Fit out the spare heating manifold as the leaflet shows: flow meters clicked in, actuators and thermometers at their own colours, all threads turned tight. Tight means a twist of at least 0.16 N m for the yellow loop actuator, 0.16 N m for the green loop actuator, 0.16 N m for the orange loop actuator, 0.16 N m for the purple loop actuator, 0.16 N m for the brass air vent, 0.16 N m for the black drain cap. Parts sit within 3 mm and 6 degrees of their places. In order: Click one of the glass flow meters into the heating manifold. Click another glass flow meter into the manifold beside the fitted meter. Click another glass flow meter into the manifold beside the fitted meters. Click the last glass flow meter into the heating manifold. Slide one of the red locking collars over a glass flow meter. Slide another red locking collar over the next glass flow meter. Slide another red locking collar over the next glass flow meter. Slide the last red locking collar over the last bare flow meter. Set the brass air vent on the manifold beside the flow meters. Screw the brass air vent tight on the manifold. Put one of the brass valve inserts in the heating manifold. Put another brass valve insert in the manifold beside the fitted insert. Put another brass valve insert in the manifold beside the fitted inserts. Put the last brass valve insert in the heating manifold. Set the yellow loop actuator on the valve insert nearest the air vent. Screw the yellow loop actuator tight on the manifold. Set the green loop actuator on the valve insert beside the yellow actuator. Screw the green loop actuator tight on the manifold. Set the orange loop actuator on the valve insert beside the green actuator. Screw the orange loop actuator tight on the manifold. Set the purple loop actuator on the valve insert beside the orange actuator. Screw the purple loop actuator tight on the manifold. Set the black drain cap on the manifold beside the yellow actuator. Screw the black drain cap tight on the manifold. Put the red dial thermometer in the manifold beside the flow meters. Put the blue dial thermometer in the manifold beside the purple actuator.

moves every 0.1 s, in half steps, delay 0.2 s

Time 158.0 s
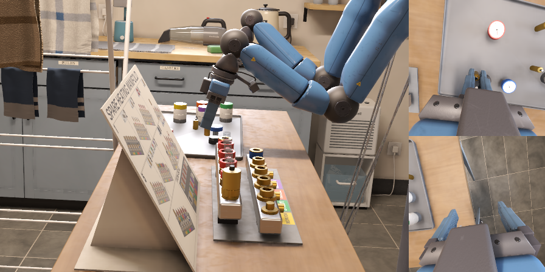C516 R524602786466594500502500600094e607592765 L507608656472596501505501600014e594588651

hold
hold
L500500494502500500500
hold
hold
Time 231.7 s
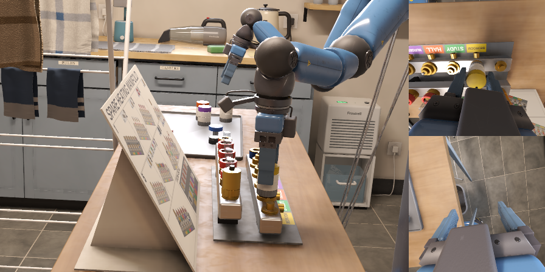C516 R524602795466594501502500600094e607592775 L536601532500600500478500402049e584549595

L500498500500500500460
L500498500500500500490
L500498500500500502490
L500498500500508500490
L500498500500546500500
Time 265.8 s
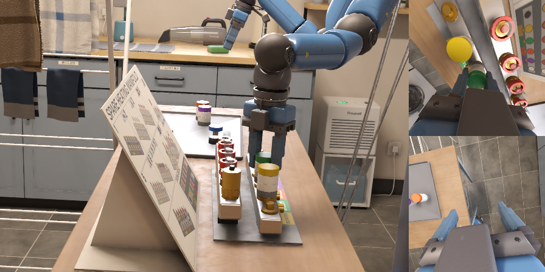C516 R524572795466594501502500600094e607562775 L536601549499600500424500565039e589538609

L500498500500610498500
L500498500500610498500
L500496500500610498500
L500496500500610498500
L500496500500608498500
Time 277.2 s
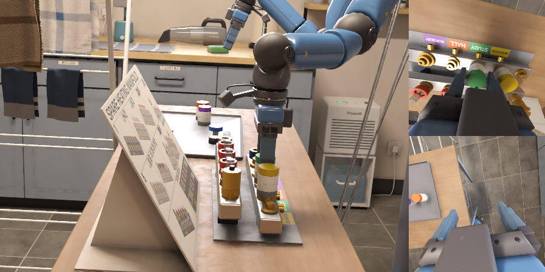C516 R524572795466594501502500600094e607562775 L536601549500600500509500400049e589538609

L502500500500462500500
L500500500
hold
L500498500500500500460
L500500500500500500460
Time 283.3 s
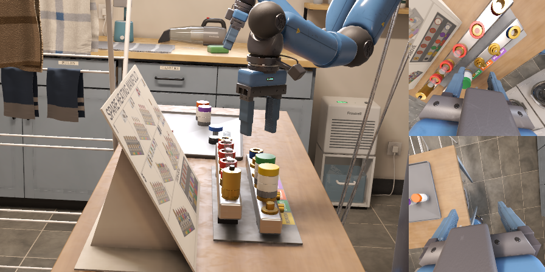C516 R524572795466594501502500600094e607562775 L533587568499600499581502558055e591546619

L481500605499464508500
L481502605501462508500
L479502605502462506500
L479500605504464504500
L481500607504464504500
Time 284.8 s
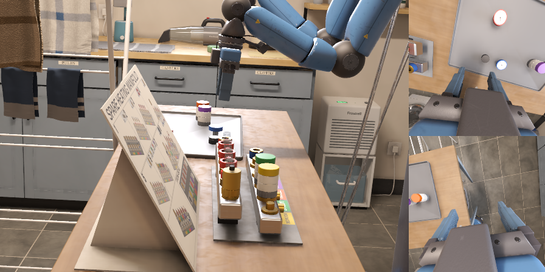C516 R524572795466594501502500600094e607562775 L517588656491600499488499599055e597559657

L483512605504464494500
L483518605504464494500
L483524605502464494500
L483530603503464492500
L483532603500462494500
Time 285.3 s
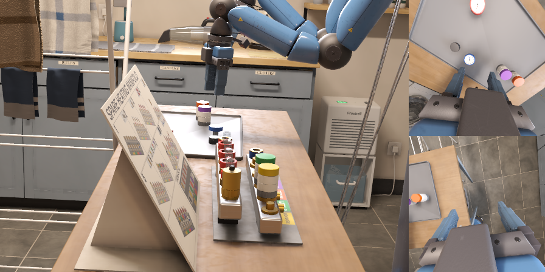C516 R524572795466594501502500600094e607562775 L512591685495600500455497589055e590555667

L483530603500462496500
L483528603500464498500
L483528597502466500500
L484522581502472502500
L488516561502480502500
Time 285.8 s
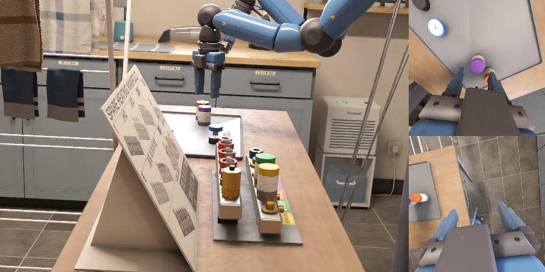C516 R524572795466594501502500600094e607562775 L507600714501600499427501569055e581547680

L492508536502488502500
L497504516502494500500
hold
hold
hold
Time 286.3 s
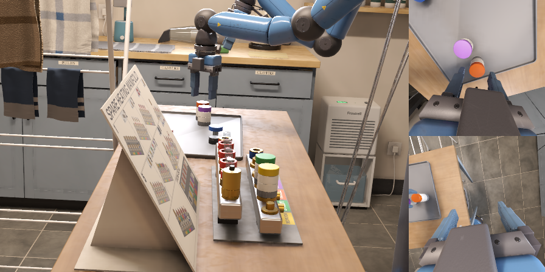C516 R524572795466594501502500600094e607562775 L505603726500600500418500558055e576540688

hold
hold
hold
L500498500
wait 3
L500504500
L500510500
L500522500
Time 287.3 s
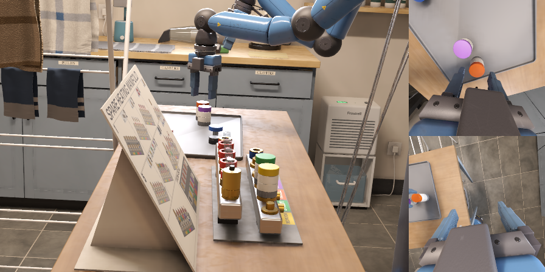C516 R524572795466594501502500600094e607562775 L505603726500600500418500558055e576540688

L500532500
L500538500
L500538500
L500526500
L500512500500500502500
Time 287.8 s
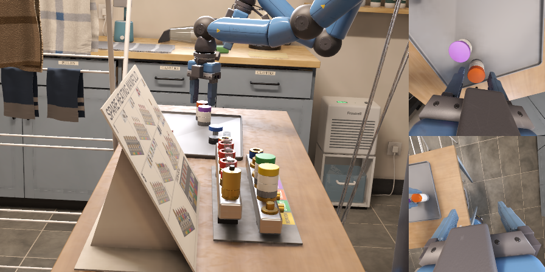C516 R524572795466594501502500600094e607562775 L505610726500600500418500558055e575538689

hold
hold
hold
L500500500500500500460
L500500500500500500460
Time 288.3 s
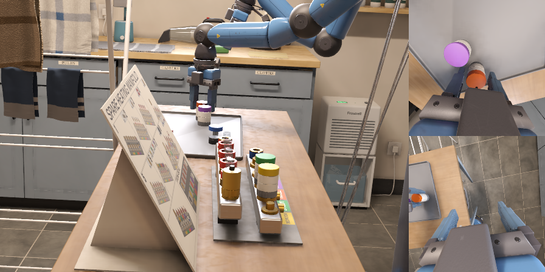C516 R524572795466594501502500600094e607562775 L505614726500600500418500558055e574538689

L500500500500500500460
hold
hold
L502498500500500500460
L500498500500500500490
L500498500500500500490
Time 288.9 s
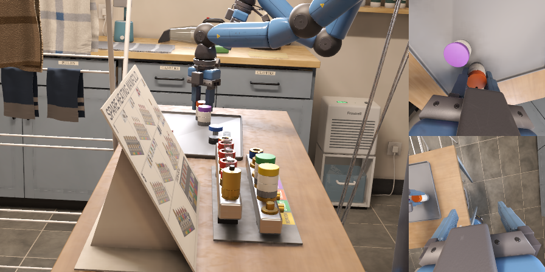C516 R524572795466594501502500600094e607562775 L505614726500600500418500558039e574538689

L500498500500500500490
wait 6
L500490500
L500478500
L502456498
L502436496500498500500
L503426488500496500500
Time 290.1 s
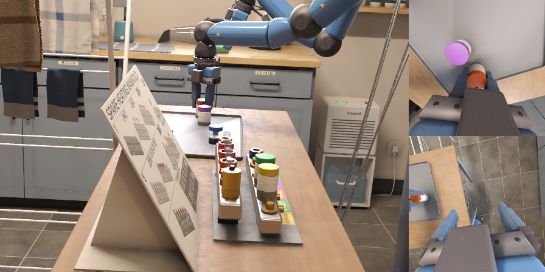C516 R524572795466594501502500600094e607562775 L505612726500600500418500558039e575538689

L506424476500494500500
L511432453498488498500
L513446431498482498500
L516470411500478500500
L519488399502476502500
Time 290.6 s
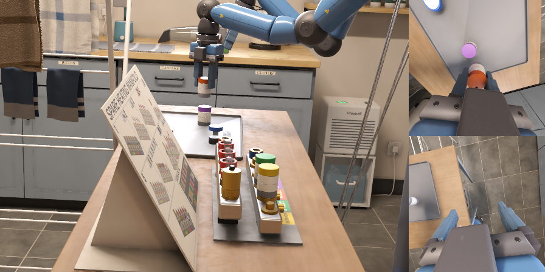C516 R524572795466594500502500600094e607562775 L506593720499600500415499553039e578543685

L521498395502474504500
L521500395500474504500
L519500395500474504500
L517500397502474506500
L517502397502474506500
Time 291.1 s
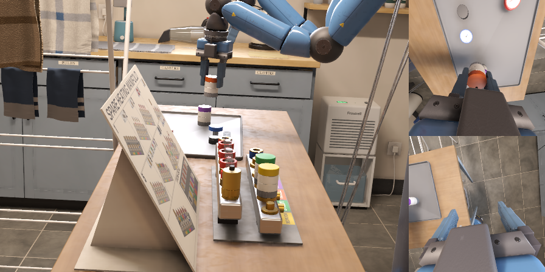C516 R524572795466594501502500600094e607562775 L511589694496600501406496533039e587553672

L519500395500474504500
L519500395498474502500
L521500395498474502500
L521500397500474500500
L521498397500474500500
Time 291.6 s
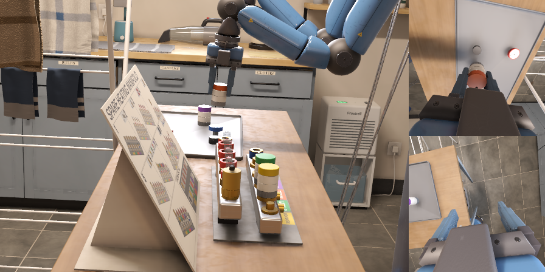C516 R524572795466594501502500600094e607562775 L516589665492600501401492508039e596558660

L521500397498474500500
L519500397498474500500
L519498395500474500500
L519498395500474500500
L521500395498474500500
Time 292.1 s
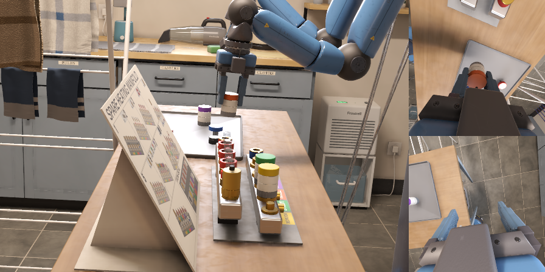C516 R524572795466594501502500600094e607562775 L522589636491600499402491483039e600560652

L521500397498474500500
L521498397500474498500
L521498397500474496500
L521498397500474496500
L521498397502474496500
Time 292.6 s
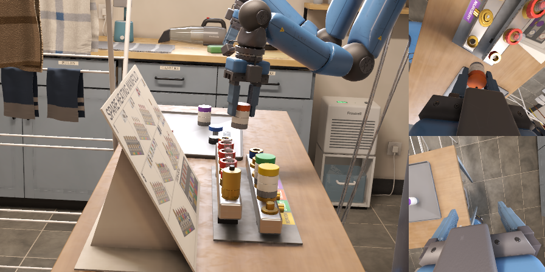C516 R524572795466594501502500600094e607562775 L527589607492600497409492459039e599558642

L523500397502474494500
L523500399502476494500
L518506409502478496500
L515512423502480496500
L512518445500486498500
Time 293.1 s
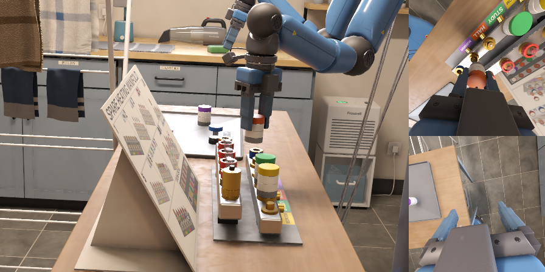C516 R524572795466594501502500600094e607562775 L533589579498600499421498438039e594552628

L508518466500492500500
L505512486500496500500
L500506496
hold
hold
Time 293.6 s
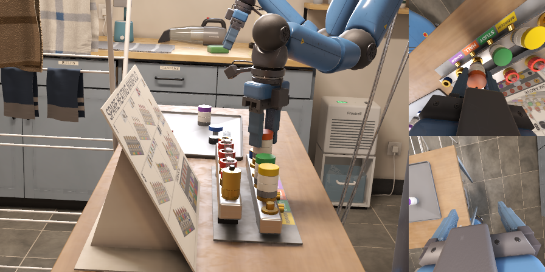C516 R524572795466594501502500600094e607562775 L536593565500600500429500429039e593548620

hold
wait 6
L502506500
L502514500
L502518500
L500518500
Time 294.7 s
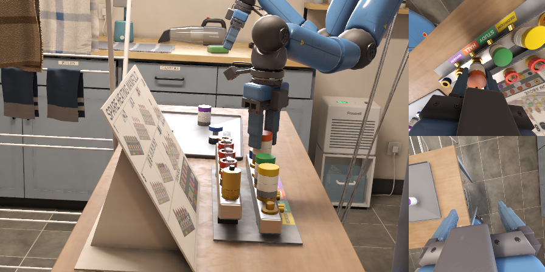C516 R524572795466594501502500600094e607562775 L536594565500600500429500429039e593548620

L500514500
L500508500
L502508500
L502510500
L500508500
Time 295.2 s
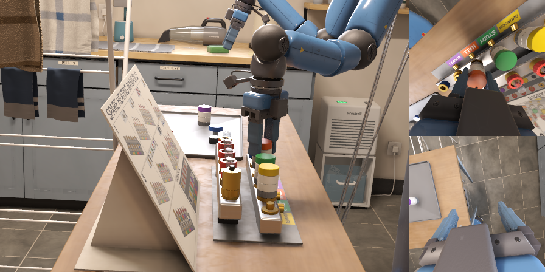C516 R524572795466594501502500600094e607562775 L536599565500600500429500429039e593548620

L500506502
hold
hold
hold
L500502500500546500500
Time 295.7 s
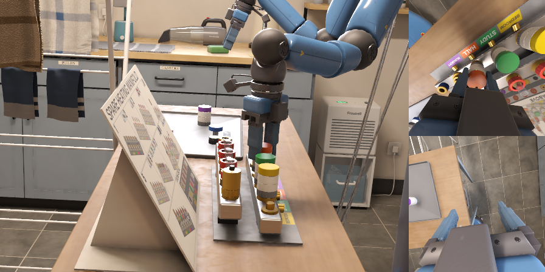C516 R524572795466594501502500600094e607562775 L536601565500600500429500429039e593548621

L500502500500592500500
L500502500500608500500
L500502500500610500500
L500502500500610500500
L500502500500610500500
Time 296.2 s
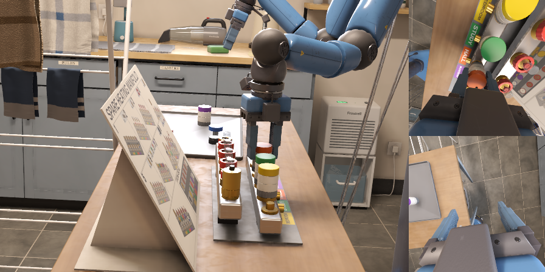C516 R524572795466594501502500600094e607562775 L536601565500600500401500487039e593548621

L500502500500610500500
L500502502500610500500
L500500502500608500500
L500500502500608498500
L500500502500610498500
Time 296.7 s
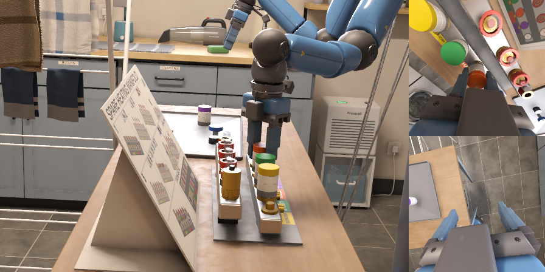C516 R524572795466594501502500600094e607562775 L536601565499600500439500579039e594548621

L500500502500610500500
L500500502500610498500
L500500502500610498500
L500500502500610500500
L500500502500610500500
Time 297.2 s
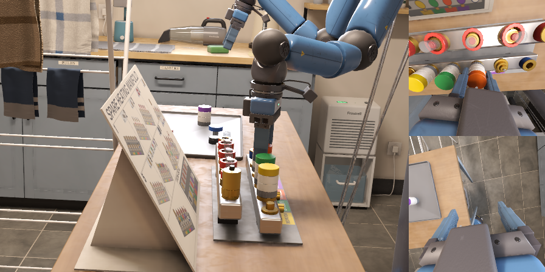C516 R524572795466594501502500600094e607562775 L536601565500600500537500593039e594548621

L500500502500610500500
L500500502500608500500
L500500502500608500500
L500500502500602500500
L500500502500564500500
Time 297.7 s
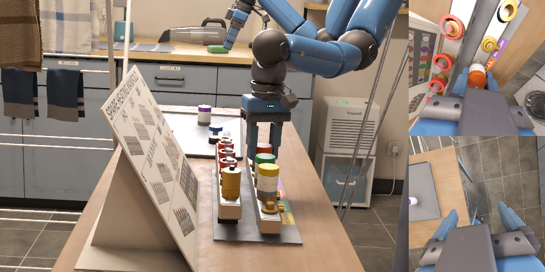C516 R524572795466594501502500600094e607562775 L536601565499600500599500515039e594548621

hold
L500500502500504500500
hold
hold
L500500502500498500510
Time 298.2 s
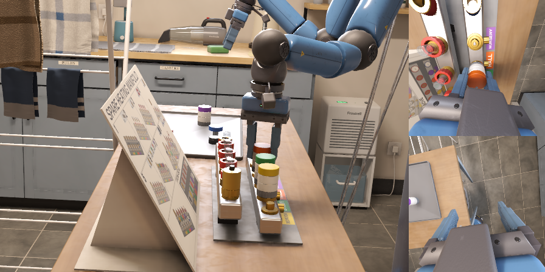C516 R524572795466594501502500600094e607562775 L536601565500600500597500476039e594548621

hold
hold
hold
L500498500500492500500
L500500500500454500500
L500500498500412500500
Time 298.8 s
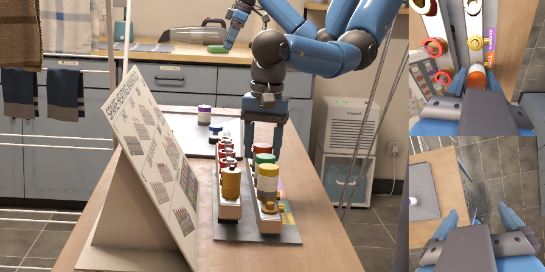C516 R524572795466594501502500600094e607562775 L536601565500600500597500476049e594548621

L500500500500394500500
L500498500500392500500
L500498500500392500500
L500498500500390500500
L500500500500390500500
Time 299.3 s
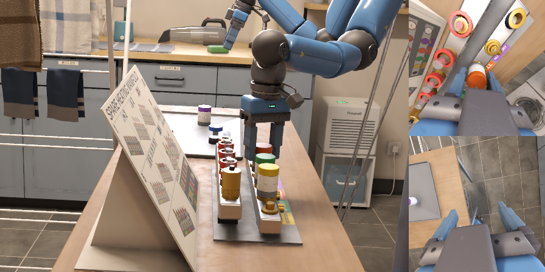C516 R524572795466594501502500600094e607562775 L536601565500600500587500550049e594548621

L502500500500390500500
L502500500500392500500
L500500500500392500500
L500500500500390500500
L500498500500390500500
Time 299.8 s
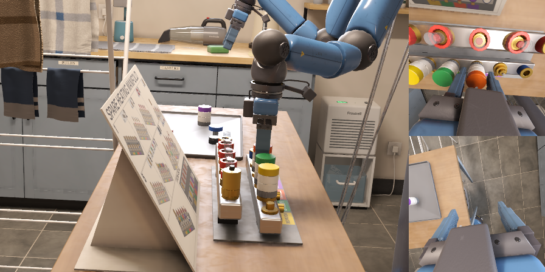C516 R524572795466594501502500600094e607562775 L536601565499600500501500600049e594548621

L500498500500390500500
L500498500500392500500
L500500500500392500500
L500500500500390500500
L500500500500390500500
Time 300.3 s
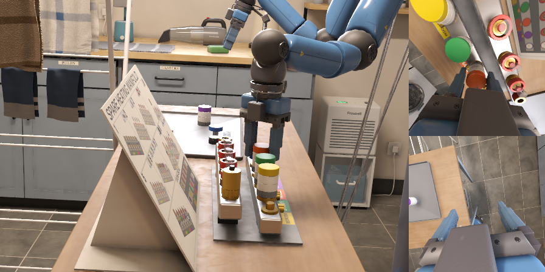C516 R524572795466594501502500600094e607562775 L536601565500600500414500551049e594548621

L502500500500392500500
L502500500500392500500
L500500500500390500500
L500498500500390500500
L500498500498392500500
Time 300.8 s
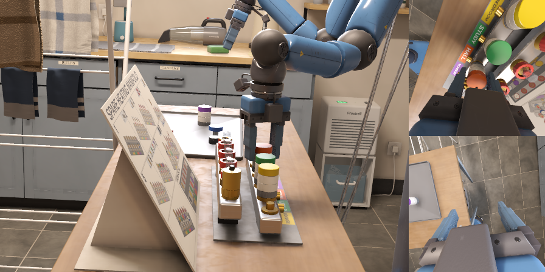C516 R524572795466594501502500600094e607562775 L536601565500600500412500452049e593548621

L500500500498392500500
L500500500500398502500
L502500500500436502500
L502500500500478500500
hold
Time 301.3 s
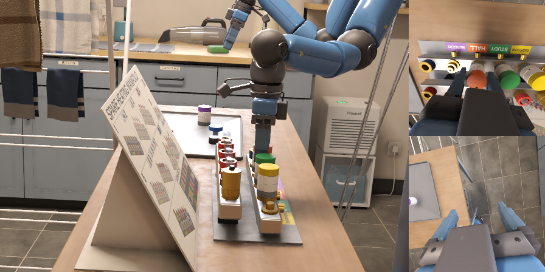C516 R524572795466594501502500600094e607562775 L536601565500600500495500400049e593548621

L498498500500500500460
L500498500500500500460
L500500500500500500460
hold
L500500502500502500490
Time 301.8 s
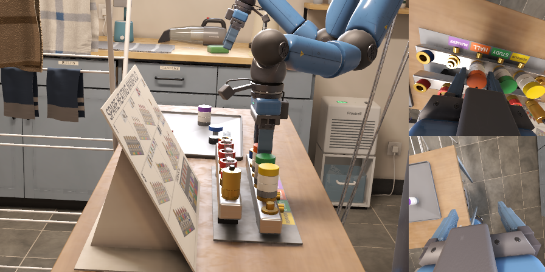C516 R524572795466594501502500600094e607562775 L536601565500600500505500400049e593548621

L500500502500502500490
L500500502500508500490
L500500502500546500500
L500500500500586500500
L500500500500606500500
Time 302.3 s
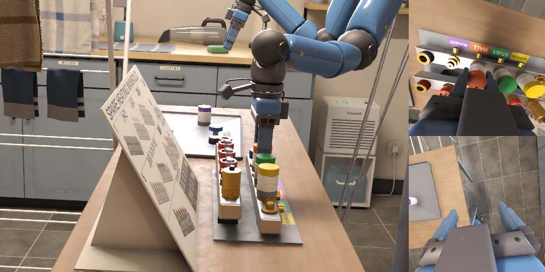C516 R524572795466594501502500600094e607562775 L536601565500600500502500400039e593548621

L500500500500608500500
L500500500500608500500
L500500500500610500500
L500500500500610500500
L500500500500608500500
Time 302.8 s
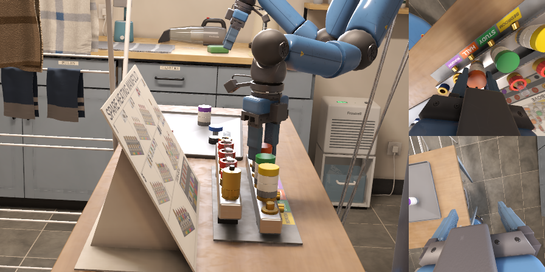C516 R524572795466594501502500600094e607562775 L536601565500600500421500439039e594548621

L500500500500610500500
L500500500500610500500
L500500500500610500500
L500498500500610498500
L498498500500608498500
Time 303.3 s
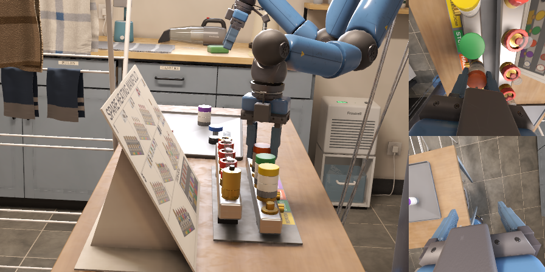C516 R524572795466594501502500600094e607562775 L536601565499600500407500538039e594548621

L498498500500608500500
L498498500500610500500
L498498500500610500500
L498498502500610500500
L498498502500610500500
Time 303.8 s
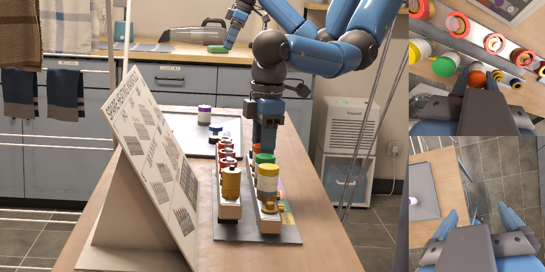C516 R524572795466594501502500600094e607562775 L536601565500600500486500599039e594548621

L498498502500610500500
L500498502500610500500
L500498502500610500500
L500498502500608500500
L500498502500608500500
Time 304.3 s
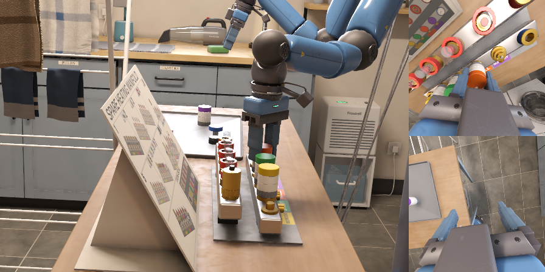C516 R524572795466594501502500600094e607562775 L536601565500600500579500562039e594548621

L500498502500602500500
L500498502500564500500
L500498502500522500500
hold
hold
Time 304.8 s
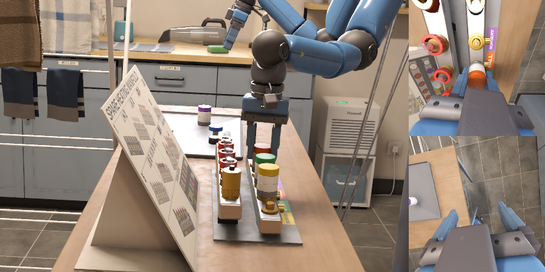C516 R524572795466594501502500600094e607562775 L536601565500600500598500478039e594548621

L500498502500500500510
hold
hold
hold
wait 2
L500500500500474500500
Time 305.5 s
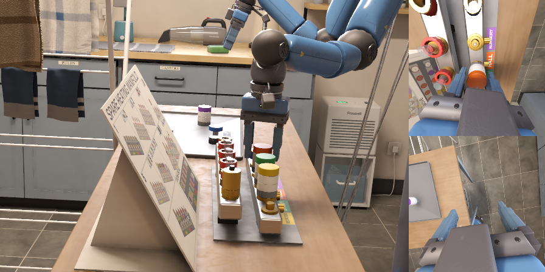C516 R524572795466594501502500600094e607562775 L536601565500600500597500476049e593548621

L500500500500430500500
L500500500500402500500
L502498500500394500500
L502498500500390500500
L500500500500390500500
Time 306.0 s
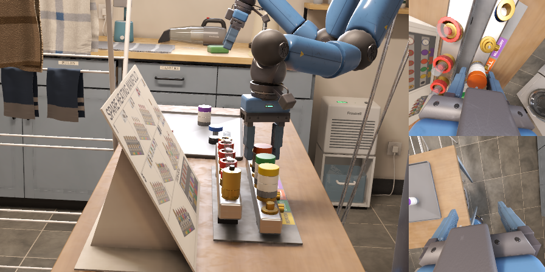C516 R524572795466594501502500600094e607562775 L536601565500600500595500530049e593548621

L500500500500390500500
L500498500500390500500
L500500500500392500500
L500500500500392500500
L500500500500390500500
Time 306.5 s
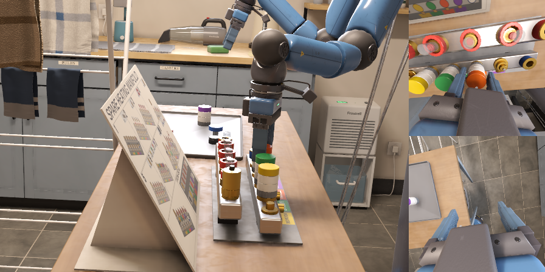C516 R524572795466594501502500600094e607562775 L536601565499600500521500598049e594548621

L500498500500390500500
L500498500500392500500
L502498500500392500500
L502500500500390500500
L500500500500390500500
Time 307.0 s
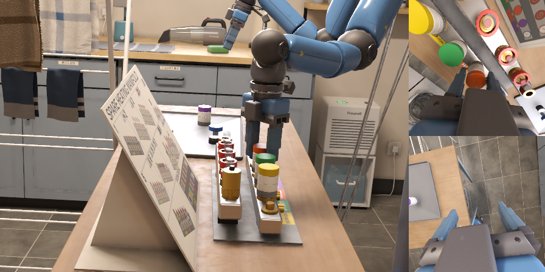C516 R524572795466594501502500600094e607562775 L536601565500600500427500568049e593548621

L500500500500392500500
L500500500500392500500
L500500500500390500500
L500498500500390500500
L502498500500392500500
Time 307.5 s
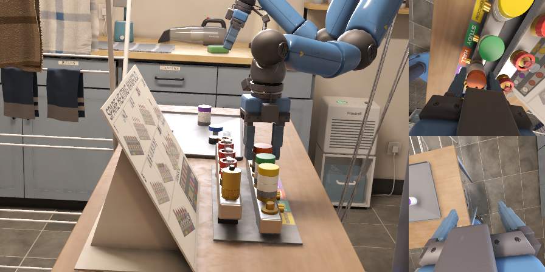C516 R524572795466594501502500600094e607562775 L536601565500600500404500471049e593548621

L502500500498392500500
L500500500498390500500
L500500500500390502500
L500500500500416502500
L500500500500460500500
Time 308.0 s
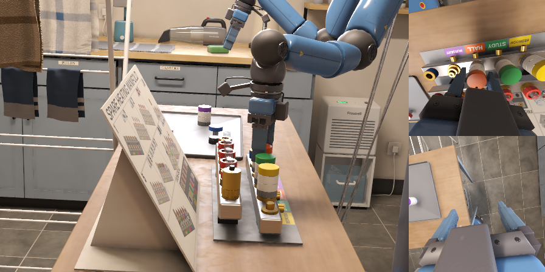C516 R524572795466594501502500600094e607562775 L536601565500600500477500403049e593548621

hold
hold
L500500500500500500460
L502498500500500500460
L502498500500500500460
hold
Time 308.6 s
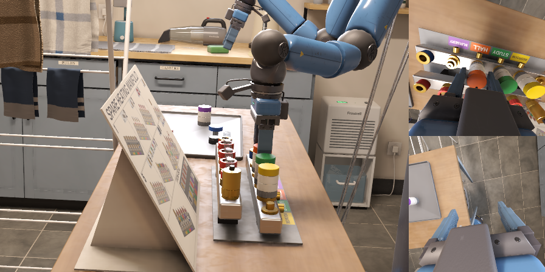C516 R524572795466594501502500600094e607562775 L536601565500600500505500400049e593548621

L500500502500500500460
hold
L500500502500526500500
L500500502500570500500
L500500502500598500500
L500500500500608500500
